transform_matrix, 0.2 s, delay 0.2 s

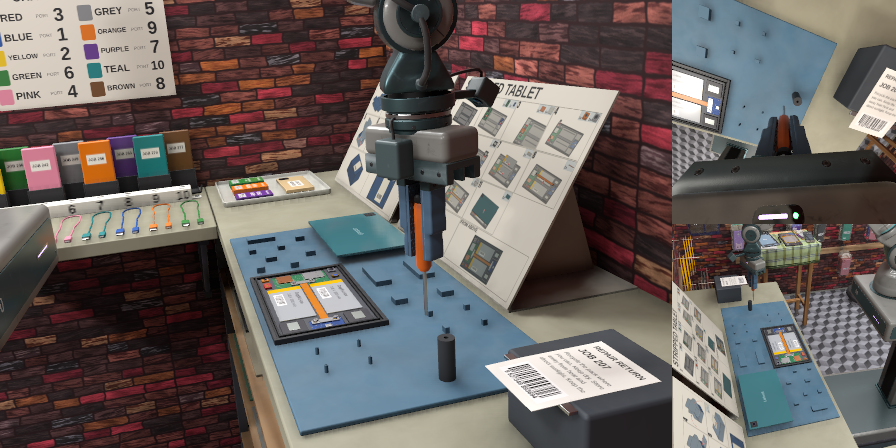R 601 -134 146, 0 0 -100, 46 -89 0, 15. Base. Camera 406 -747 359, 17 95 -28, 98 -19 -8
matrix: 0.886 0.464 0.002 0.601 0.464 -0.886 0.002 -0.134 0.002 -0.001 -1.000 0.146; gripper: 0.015
base: 0.000 0.000 0.000

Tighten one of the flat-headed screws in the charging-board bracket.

matrix: 0.225 0.974 0.001 0.575 0.974 -0.225 0.001 -0.080 0.001 0.001 -1.000 0.138; gripper: 0.000
